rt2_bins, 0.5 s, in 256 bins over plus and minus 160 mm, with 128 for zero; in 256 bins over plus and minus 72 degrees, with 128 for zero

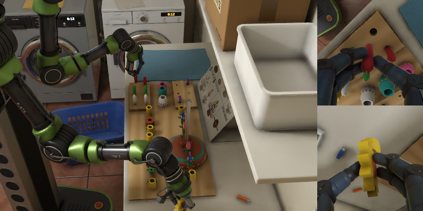R 653 -297 172, 9 13 -99, -82 58 0, 11, tips 0 -15 146, 12 11 146, -12 14 146. L 331 446 128, -1 0 -100, 54 84 0, 5, tips 0 11 145, 12 -12 146, -12 -10 147. Base. Camera 707 -1022 1233, -13 74 -66, 99 17 0

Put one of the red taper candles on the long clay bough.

0 128 128 128 128 128 128 255 128 128 128 128 128 128 128 128 128 167 57 168 127 129 111 255 128 127 127 128 129 127 128 129 128 128 128 128
